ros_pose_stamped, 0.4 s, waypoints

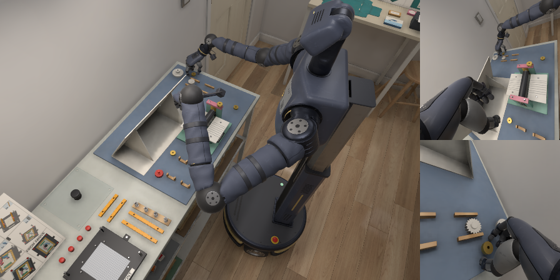R 608 -421 25, 0 0 -100, 85 53 0, 24, tips 15 20 124, 15 74 125, 6 43 75, -10 40 66, -21 39 59. L 461 120 342, 0 0 -100, -50 87 0, 34, tips 15 -23 125, 21 -72 125, 4 -71 126, -12 -72 122, -27 -74 109. Base. Camera 234 812 1194, 12 -56 -82, -97 -25 4
right_pose: {position: {x: 0.6084, y: -0.4209, z: 0.0249}, orientation: {x: 0.486, y: 0.874, z: 0.000, w: 0.000}}
right_gripper: {position: 0.0238}
right_thumb: {thumb_x: 0.0145, thumb_y: 0.0197, thumb_z: 0.1242}
right_index: {index_x: 0.0153, index_y: 0.0736, index_z: 0.1250}
right_middle: {middle_x: 0.0065, middle_y: 0.0434, middle_z: 0.0745}
right_ring: {ring_x: -0.0103, ring_y: 0.0401, ring_z: 0.0659}
right_little: {little_x: -0.0215, little_y: 0.0394, little_z: 0.0591}
left_pose: {position: {x: 0.4609, y: 0.1201, z: 0.3418}, orientation: {x: -0.257, y: 0.966, z: 0.000, w: 0.000}}
left_gripper: {position: 0.0335}
left_thumb: {thumb_x: 0.0153, thumb_y: -0.0230, thumb_z: 0.1249}
left_index: {index_x: 0.0213, index_y: -0.0716, index_z: 0.1253}
left_middle: {middle_x: 0.0038, middle_y: -0.0713, middle_z: 0.1256}
left_ring: {ring_x: -0.0123, ring_y: -0.0721, ring_z: 0.1218}
left_little: {little_x: -0.0273, little_y: -0.0740, little_z: 0.1095}
base: {forward: 0.0000, left: 0.0000, turn_left: 0.000}

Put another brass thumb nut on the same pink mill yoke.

right_pose: {position: {x: 0.6084, y: -0.4210, z: 0.0249}, orientation: {x: 0.486, y: 0.874, z: 0.000, w: 0.000}}
right_gripper: {position: 0.0124}
right_thumb: {thumb_x: 0.0154, thumb_y: 0.0278, thumb_z: 0.1242}
right_index: {index_x: 0.0154, index_y: 0.0657, index_z: 0.1251}
right_middle: {middle_x: 0.0065, middle_y: 0.0434, middle_z: 0.0746}
right_ring: {ring_x: -0.0104, ring_y: 0.0405, ring_z: 0.0654}
right_little: {little_x: -0.0211, little_y: 0.0394, little_z: 0.0591}
left_gripper: {position: 0.0341}
left_thumb: {thumb_x: 0.0154, thumb_y: -0.0232, thumb_z: 0.1249}
left_index: {index_x: 0.0214, index_y: -0.0717, index_z: 0.1253}
left_middle: {middle_x: 0.0038, middle_y: -0.0720, middle_z: 0.1256}
left_ring: {ring_x: -0.0123, ring_y: -0.0720, ring_z: 0.1218}
left_little: {little_x: -0.0273, little_y: -0.0738, little_z: 0.1095}
